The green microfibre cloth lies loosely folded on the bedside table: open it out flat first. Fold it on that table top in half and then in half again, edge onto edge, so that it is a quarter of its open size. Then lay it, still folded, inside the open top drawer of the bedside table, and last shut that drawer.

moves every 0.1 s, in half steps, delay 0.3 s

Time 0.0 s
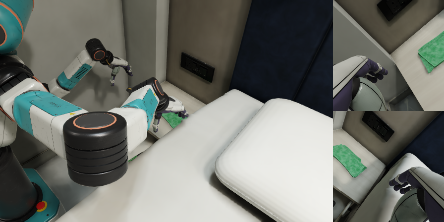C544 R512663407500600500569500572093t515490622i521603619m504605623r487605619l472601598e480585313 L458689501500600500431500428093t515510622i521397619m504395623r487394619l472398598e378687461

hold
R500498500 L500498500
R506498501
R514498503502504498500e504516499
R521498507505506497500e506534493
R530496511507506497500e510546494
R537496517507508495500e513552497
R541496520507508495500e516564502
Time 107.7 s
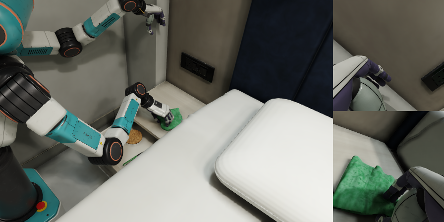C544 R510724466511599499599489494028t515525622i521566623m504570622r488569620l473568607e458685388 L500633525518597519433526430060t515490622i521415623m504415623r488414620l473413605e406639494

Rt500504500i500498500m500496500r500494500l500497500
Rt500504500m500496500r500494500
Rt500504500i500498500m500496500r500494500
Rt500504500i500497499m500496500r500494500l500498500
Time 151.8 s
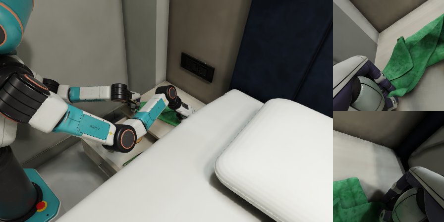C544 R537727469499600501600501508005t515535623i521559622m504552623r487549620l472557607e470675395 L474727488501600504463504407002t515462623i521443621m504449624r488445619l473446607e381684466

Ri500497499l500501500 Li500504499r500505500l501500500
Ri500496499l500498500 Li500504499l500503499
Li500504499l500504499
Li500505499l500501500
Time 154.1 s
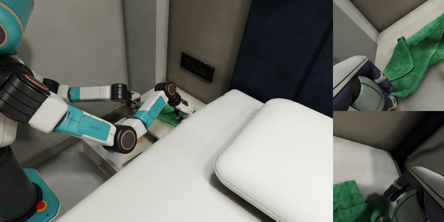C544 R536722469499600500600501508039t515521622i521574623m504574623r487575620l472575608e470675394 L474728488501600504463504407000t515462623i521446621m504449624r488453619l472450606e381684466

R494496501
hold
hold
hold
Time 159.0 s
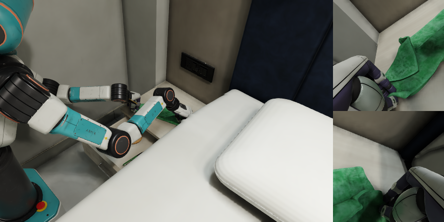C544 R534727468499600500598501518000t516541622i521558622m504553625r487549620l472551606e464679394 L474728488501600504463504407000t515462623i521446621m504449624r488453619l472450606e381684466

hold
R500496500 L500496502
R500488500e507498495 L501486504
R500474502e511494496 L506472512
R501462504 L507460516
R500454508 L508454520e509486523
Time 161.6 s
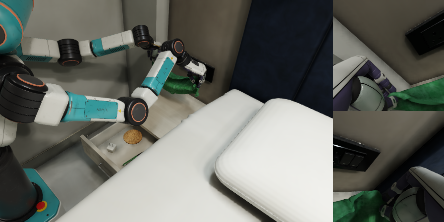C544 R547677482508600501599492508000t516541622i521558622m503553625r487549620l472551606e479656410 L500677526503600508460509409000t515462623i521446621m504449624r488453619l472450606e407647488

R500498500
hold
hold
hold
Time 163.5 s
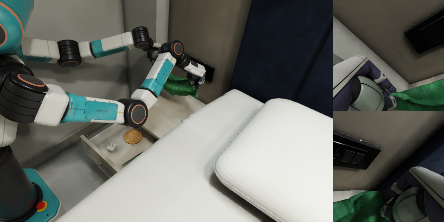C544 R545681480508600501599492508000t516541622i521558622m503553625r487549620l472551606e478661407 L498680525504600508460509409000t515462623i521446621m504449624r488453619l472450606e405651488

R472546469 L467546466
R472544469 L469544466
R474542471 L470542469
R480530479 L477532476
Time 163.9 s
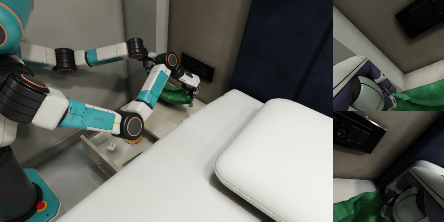C544 R540690475509600501599491508000t516541622i521558622m503553625r487549620l472551606e475667401 L493689519504600508460509409000t515462623i521446621m504449624r488453619l472450606e399659487

R487518487 L485520484
R493508494 L493508494
hold
L500498500
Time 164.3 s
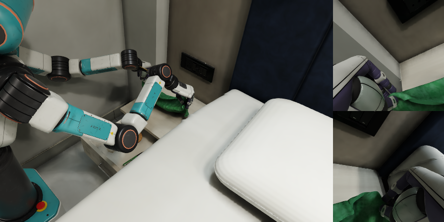C544 R535699469508600501599491508000t516541622i521558622m503553625r487549620l472551606e471674394 L487698512504600508460509409000t515462623i521446621m504449624r488453619l472450606e392667485

hold
hold
hold
hold
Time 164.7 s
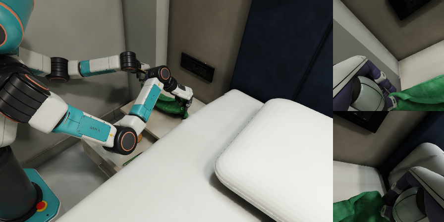C544 R534700469508600501599491508000t516541622i521558622m503553625r487549620l472551606e470675393 L486700512504600508460509409000t515462623i521446621m504449624r488453619l472450606e392668484

Re483508511
Re471514520
hold
hold
hold
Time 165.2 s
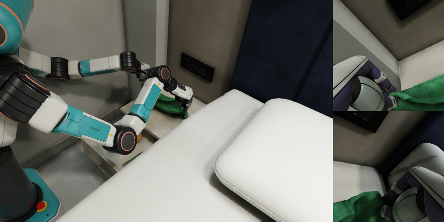C544 R534700469508600501599492508000t516541622i521558622m503553625r487549620l472551606e469676394 L486700512504600508460509409000t515462623i521446621m504449624r488453619l472450606e392668484

hold
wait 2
Le502506490
Le504518472
Le507524459
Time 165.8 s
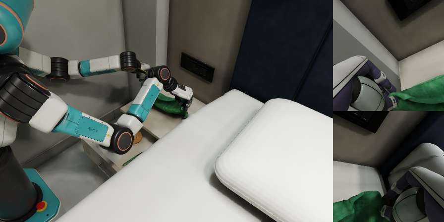C544 R534700469508600501599492508000t516541622i521558622m503553625r487549620l472551606e467677396 L486700512504600508460509409000t515462623i521446621m504449624r488453619l472450606e392668484

Le508524457
Le507516469
hold
hold
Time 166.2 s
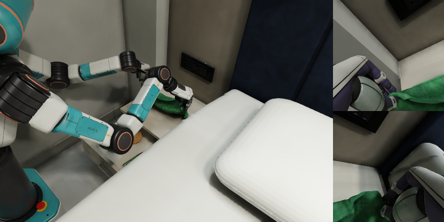C544 R534700469508600501599492508000t516541622i521558622m503553625r487549620l472551606e467677396 L486700512504600508460509409000t515462623i521446621m504449624r488453619l472450606e393671479

hold
R498500498 L498500500
R495506495 L495506495
R490514490 L490514490
R484524482 L480526479
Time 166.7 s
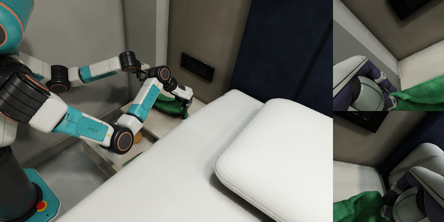C544 R534700469508600501599492508000t516541622i521558622m503553625r487549620l472551606e467677396 L486700512504600508460509409000t515462623i521446621m504449624r488453619l472450606e393673475

R477534476 L473536473
R474542471 L470540469
R472542471 L468542468
R472544469 L469544466
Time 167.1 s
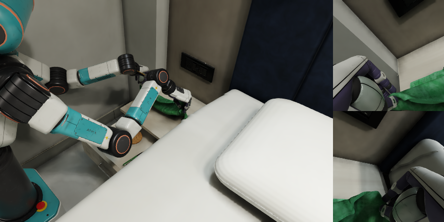C544 R532703466508600501599492508000t516541622i521558622m503553625r487549620l472551606e465679393 L483703509504600508460509409000t515462623i521446621m504449624r488453619l472450606e391675474

R472544471 L468544468
R474542471 L470542469
R475538474 L472540471
R478534479 L476534472
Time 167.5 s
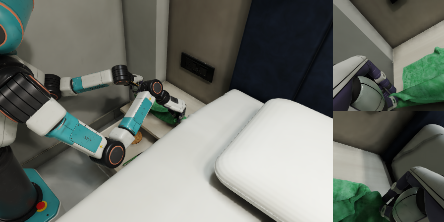C544 R525714459508600501599491508000t516541622i521558622m503553625r487549620l472551606e458686383 L476714501504600508460509409000t515462623i521446621m504449624r488453619l472450606e381683468

R482530481 L479530477
R489522487 L485522484
R494512492 L490512491
R495506497 L495504495
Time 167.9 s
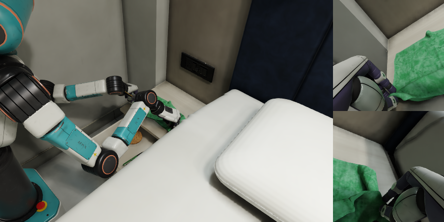C544 R520723454508600501599492508000t516541622i521558622m503553625r487549620l472551606e453689377 L470722495504600508460509409000t515462623i521446621m504449624r488453619l472450606e375687464

Le498498508
R500498500
hold
L500500500
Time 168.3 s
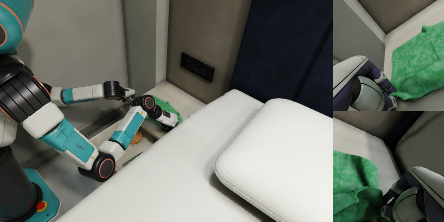C544 R518725452508600501599491508000t516542622i521558622m503553625r487549620l472551606e452689376 L468725493504600508460509409000t515462623i521446621m504449624r488453619l472450606e373688464

Rm501491496
Rt500508497i499500500m501496498r500504501l499504501 Lt501490496i499503499m500501499r499495501l499496501
Rt499492500i500510501m500511500r499520503l498514502 Lt500505499i500490502m499488501r499483502l497485503
Rt499477500i500519501m500522499r499529501l499523501 Lt500520499i500482502m500476499r499474501l500474501
Rt498472501i500516501m500523499r500522499l500522500 Lt500524500i500478502m500474499r499473499l502478500
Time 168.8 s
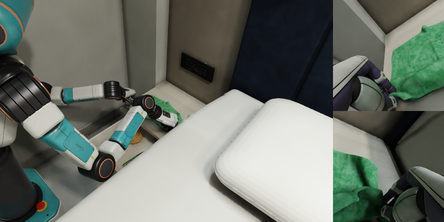C544 R518725452508600501599492508000t516541622i521559622m503553625r487549620l472551607e452689376 L468725493504600508460509409000t515462623i521446621m504449624r488453619l472450606e373688465

Rt499479500i500513500m501514498r501512498l502517498 Lt500519500i500482501r501483498l501484499
Rm500509499r501506498 Li500490500l501490498
Rm500505499l501506499 Lr501496500l500494499
Lm500499500
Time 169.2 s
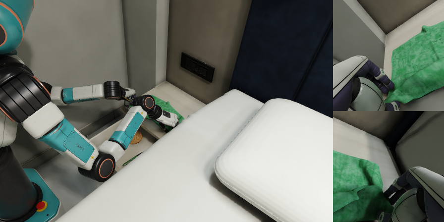C544 R518725452508600501599492508033t515524623i521574623m504571624r486575622l471572608e452689376 L468725493504600508460509409032t515476622i521430623m504428624r486429621l471427608e373688465

Rt501500500
hold
hold
R500498500 L498498500
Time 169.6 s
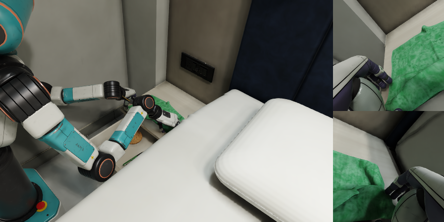C544 R518725452508600501599492508051t515515622i521580623m504580623r487580620l472582606e452689376 L468725493504600508460509409050t515485622i521420623m504420623r487419620l472418606e373688465

L498496500
R500496500 L500496500
hold
R500496500 L500496500
R502490502 L502490502
R503482505 L505484503
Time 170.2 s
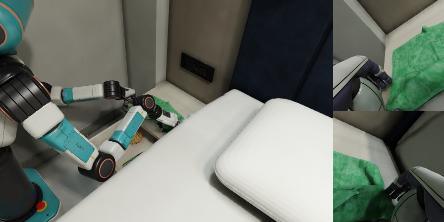C544 R518725452508600501599492508051t515515622i521580623m504580623r487580620l472582606e452689376 L468725493504600508460509409050t515485622i521420623m504420623r487419620l472418606e373688465

R506474510 L509476506
R507468514 L512466511500502502500
R511464523500496502500 L519460517498504502500
R516464530500490502500 L524460522496506501500
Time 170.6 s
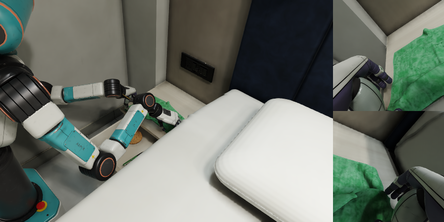C544 R519722453508600501599492508051t515515622i521580623m504580623r487580620l472582606e453689377 L469722494504600508460509409050t515485622i521420623m504420623r487419620l472418606e374687465

R522466538499484504500 L530460529495510503500
R525466545499480506500 L535460537495514503500
R524468547498480508500 L536460539493516503500
R522470546498480508500 L533464534493514503500
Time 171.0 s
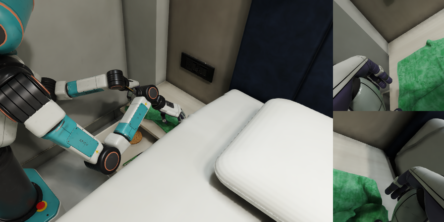C544 R522715459507600501599493513051t515515622i521580623m504580623r487580620l472582606e456687382 L474714498503600506457506410050t515485622i521420623m504420623r487419620l472418606e379684468

R518476537499484506500 L527470527495512503500
R513482523501490504500 L518478519498508502500
R506490512502494502500 L510488510498504500500
hold
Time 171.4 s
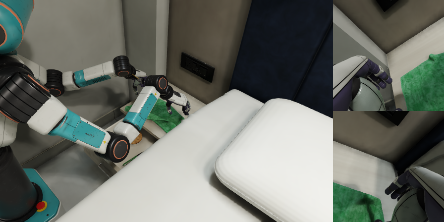C544 R527708469501600500596499528051t515515622i521580623m504580623r487580620l472582606e464681390 L481706506500600501447501415050t515485622i521420623m504420623r487419620l472418606e386678474

hold
hold
R500498500 L498498500
R500500500t500503500i500498500m500497500r500497500l500498500 L500500500t500497500i500502500m500503500r500503500l500502500
R502506498500498500500t500505500i500496500m500495500r500495500l500495501e506498493 L503508503t500494500i500505500m500505500r500505500l500505501
